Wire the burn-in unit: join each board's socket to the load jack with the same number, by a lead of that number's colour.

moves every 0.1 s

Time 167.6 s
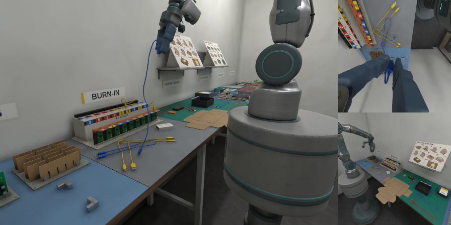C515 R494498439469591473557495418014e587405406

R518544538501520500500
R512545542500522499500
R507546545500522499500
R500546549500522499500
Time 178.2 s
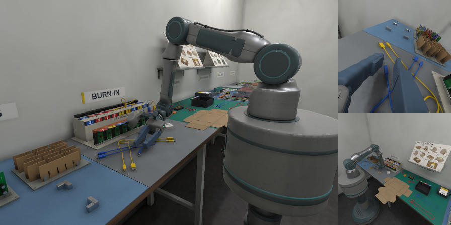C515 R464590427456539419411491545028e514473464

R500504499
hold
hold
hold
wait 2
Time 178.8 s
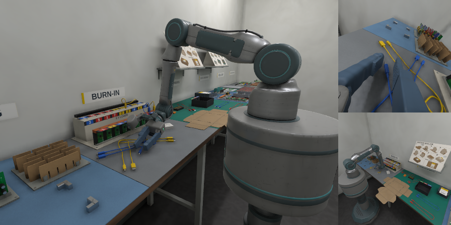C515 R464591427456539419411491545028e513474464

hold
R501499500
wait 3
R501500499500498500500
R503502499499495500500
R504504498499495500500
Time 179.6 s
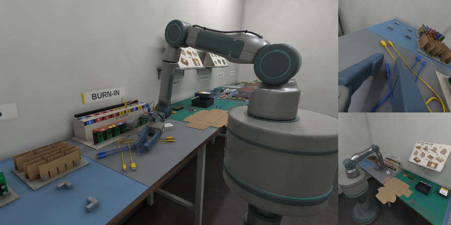C515 R465592426459538417409491541028e513476464

R502504499500497500500
R501504499
R501505499
R501505499
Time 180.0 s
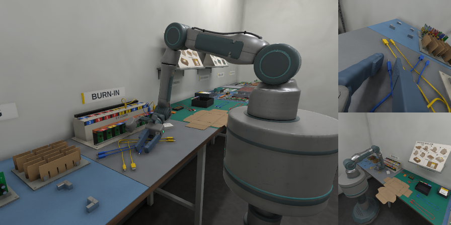C515 R465594426461539417408492539028e512478465

R501505500
R501499499
R500499500
hold
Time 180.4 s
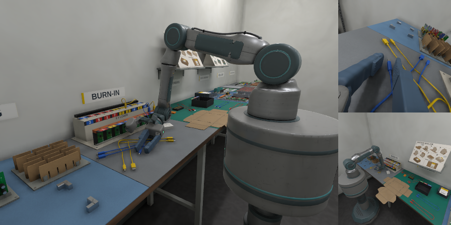C515 R465594426461538416408492539028e512479465

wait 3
R500499499
R500499497501500501500
hold
R501499497
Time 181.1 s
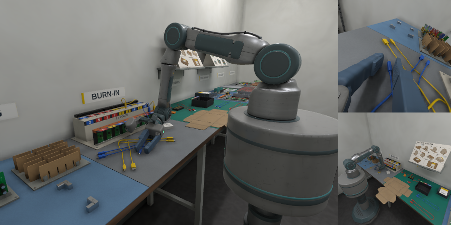C515 R465594426461539417408491539028e512478465

hold
R501499498500500500472
hold
hold
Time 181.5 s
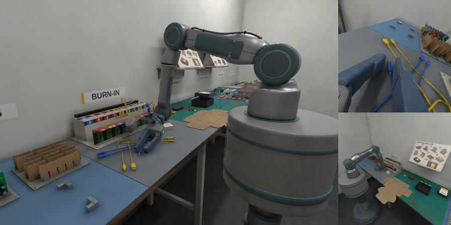C515 R465594425461539417408491539014e512478464

hold
hold
hold
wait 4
R501496500
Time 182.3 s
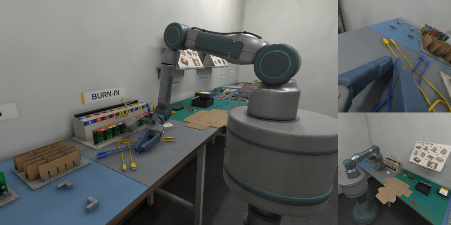C515 R465594425461539417408491539009e512478464

R501492501
R502484504502499500500
R504477508504498501500
R507470518508496501500
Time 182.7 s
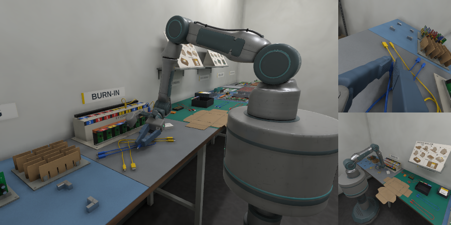C515 R466587428462542418408489537009e514472464

R511465529513495501500
R515462541519493501500
R517462549523491501500
R517463556527491501500
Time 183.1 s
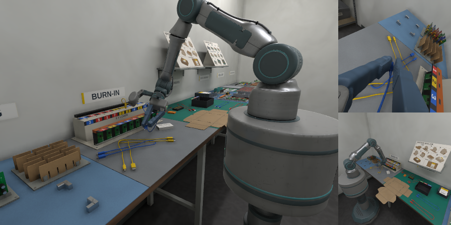C515 R472572446469563429405478523008e526451462

R516465560529492500500
R515469564529492500500
R512474567529492499500
R510478570529493499500
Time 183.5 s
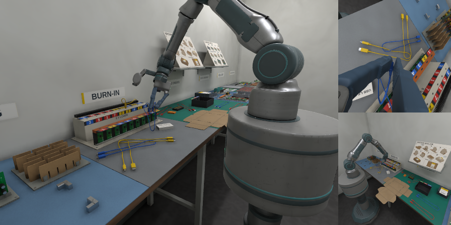C515 R478560473475587457404473502008e539435456

R508480571529495499500
R508481572528495498500
R506481573528495498500
R502483571527495498500
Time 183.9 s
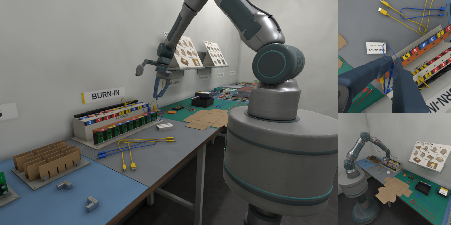C515 R480553504478597492404477485008e544430455

R497484568526494499500
R486488561524492499500
R475492554522491499500
R464500544519490500500
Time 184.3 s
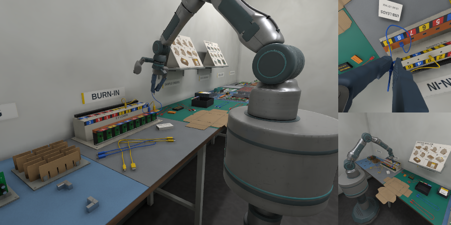C515 R473549529479596521407486467008e542433457

R458507535515491501500
R461515526511493501500
R468520519508495501500
R478523512505497501500
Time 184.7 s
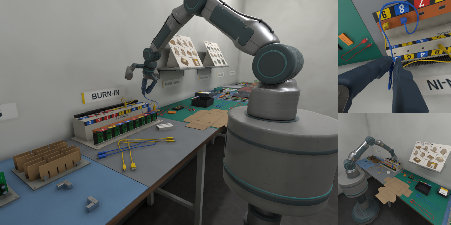C515 R458555540476592531410491457008e533444462

R486523507
R492519504
R495513502
R498506500
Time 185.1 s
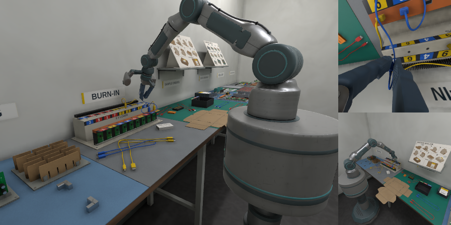C515 R455563542475591532410491457008e529451465

R500503499
hold
hold
R500499498
hold
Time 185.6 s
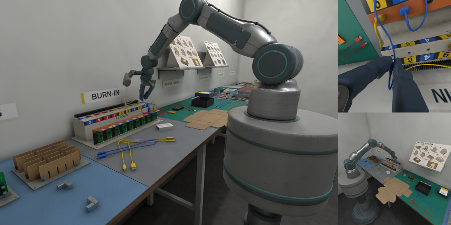C515 R455563542475591532410491457008e529452465

hold
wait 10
R501499498
R502500496
R503502495
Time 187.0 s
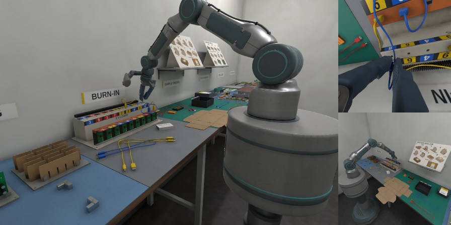C515 R455564541475591532410491457008e529452465

R502503496
R501504498
R500504500
R500503501
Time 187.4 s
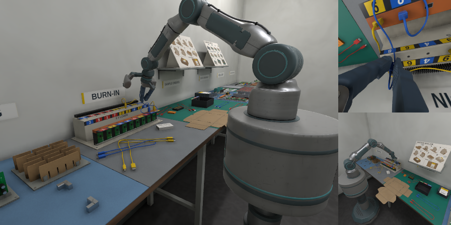C515 R455566540475591532410491457008e528452465

R500503502
R500504500
R501504498
R501504498
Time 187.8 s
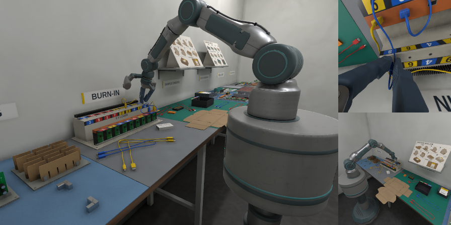C515 R455568541475591533410491457008e528454466

R501504498
R500505498
R500506498
R500507498
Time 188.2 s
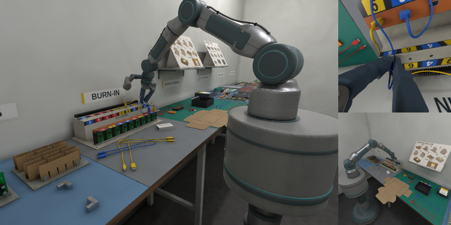C515 R455569541475591533410491457008e527454466

R500508498
R500507498
R501508498498501499500
R501509497493501496500
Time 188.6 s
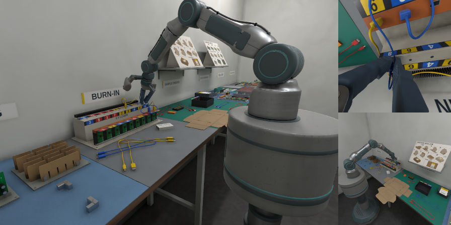C515 R455570541475591533410491457008e527455467

R502509496488500494500
R502509496486500494500
R502510496487500495500
hold
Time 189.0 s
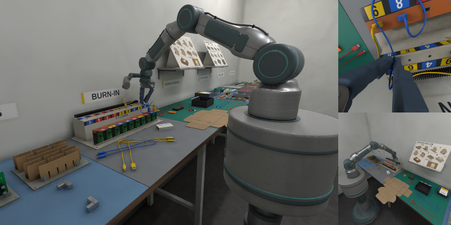C515 R455569540483597519409492458008e526461470

R502510497
hold
R501510497498500499500
hold
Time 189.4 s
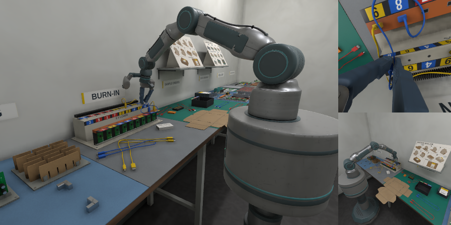C515 R455569540483597517409492459008e526462470

hold
R501507498
R501504498498500500512
R501503498
hold
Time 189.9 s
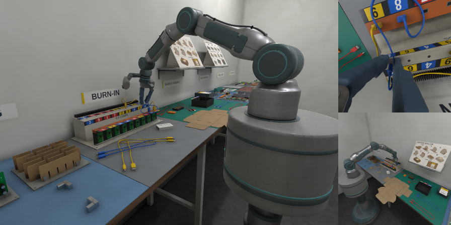C515 R455570540484597516409491459020e526462471

hold
hold
R502496498
R501494499
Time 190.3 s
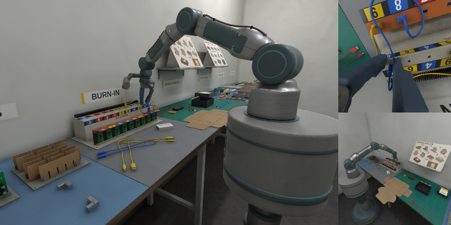C515 R455570540483597515409491459020e526462471

R501494499
hold
hold
R501497498
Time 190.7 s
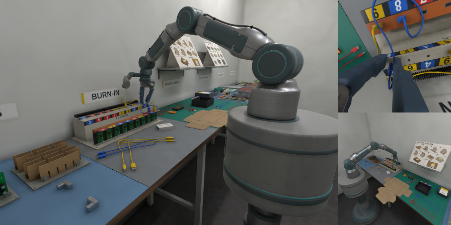C515 R455569540483597515409491459020e526461470

R501495497
R502491494
R503486491
R506479485498501500500
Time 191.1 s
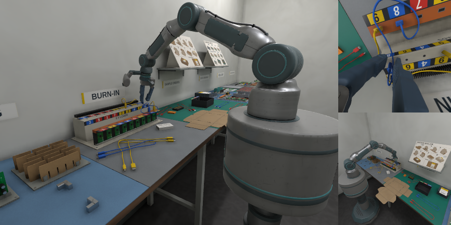C515 R456565538483597515409491459020e527458469

R510474478495503501505
R517470469490506504500
R523468462486509506508
R527469456481512508500
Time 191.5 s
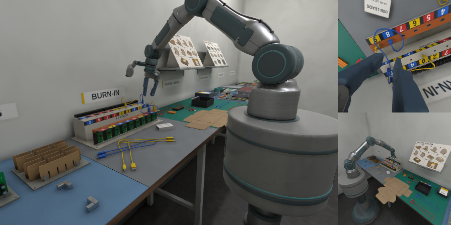C515 R464553524478598502407479471029e534445464

R526472451476515510503
R522478450472518513500
R516483450469520516500
R509490452466523518500
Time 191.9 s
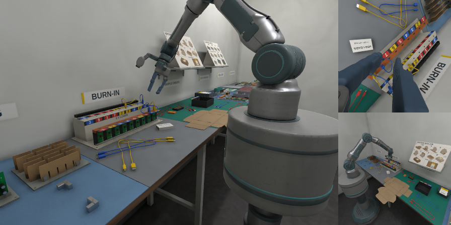C515 R472545504455585473411456509032e547433461

R502495455464526519500
R498498457464528519500
R496499458465529519500
R496499461468530517500
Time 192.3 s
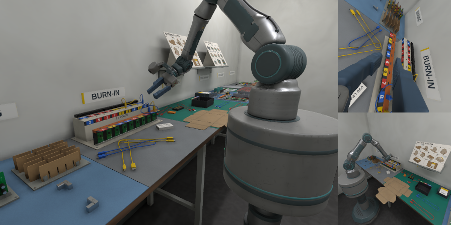C515 R471544487422552464439455565032e552433464

R497500465472530514500
R498501470479526510500
R499502476485520506500
R500501484491513503500
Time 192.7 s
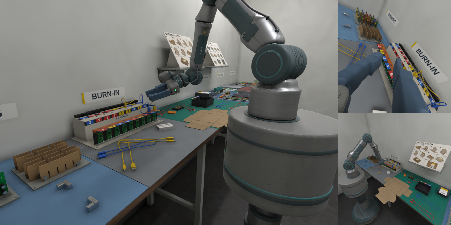C515 R471545476407533482472471592032e549434463

R500500490495508502500
R500499495
hold
hold
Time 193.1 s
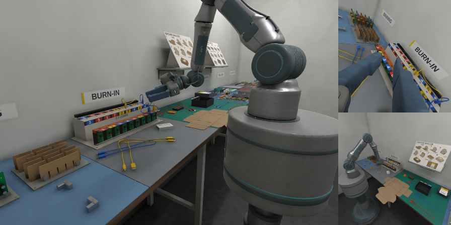C515 R471545474406531486477474594032e548434463

B500503500
B500512500
B500525500
B501539500
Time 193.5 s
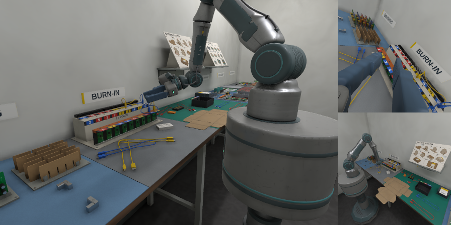C515 R467545469406531485477474594032e545434458

R499499496 B501550500
B501558500
B501562501
B501564501
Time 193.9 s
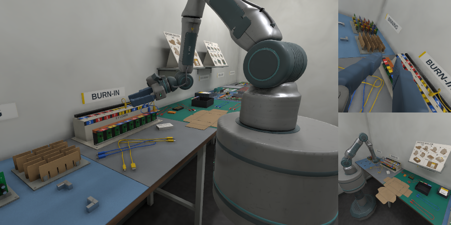C515 R453545448406531485477474594032e532434439

B501563500
B501559500
B501552500
B500542500
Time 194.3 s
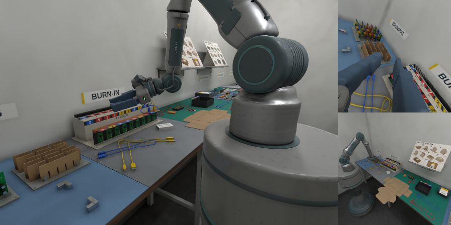C515 R439545428406531486477473594032e517434419

B500530500
B500516500
hold
hold
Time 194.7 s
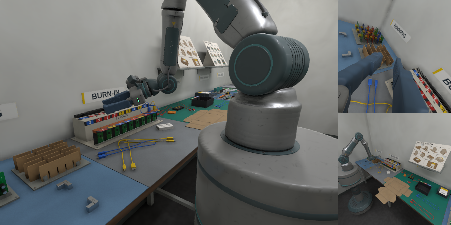C515 R436545424406531486477474594032e513434412

hold
hold
hold
R500504498499500499500
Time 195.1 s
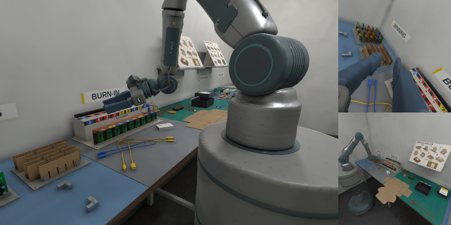C515 R436545424406531485477474594032e513434412

R501511498
R501523498497500498500
R500533497495500497500
R500543496494500496500
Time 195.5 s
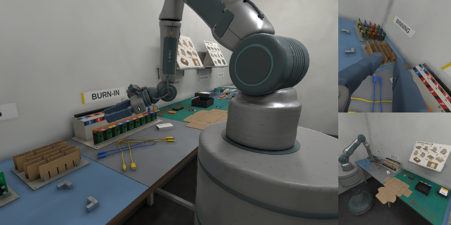C515 R436557423407534484476480595032e509441417

R500549495495500496500
R499549495495500496500
R498546496496500496500
R497540496497499497500
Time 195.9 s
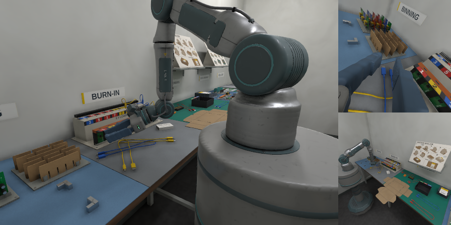C515 R435577422409537481474488596032e502457426

R497535497498499498500
R497529498498499498500
R498523498
R498514498
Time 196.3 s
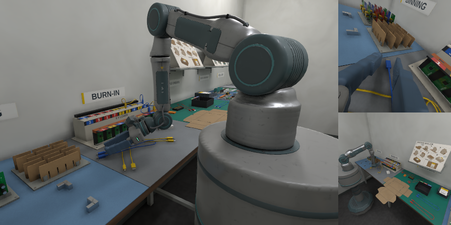C515 R433589421410539478473491596032e497469430

R499508498
R500503499
hold
hold
hold
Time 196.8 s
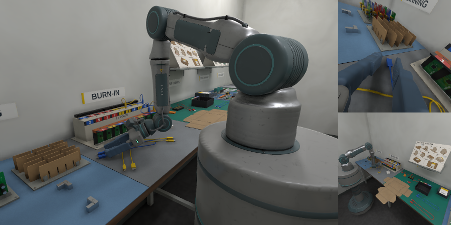C515 R433591421410539478473491596032e496472430

R500499500500498500500
R501501501499495500500
R503502502499493499500
R503503502500493499500
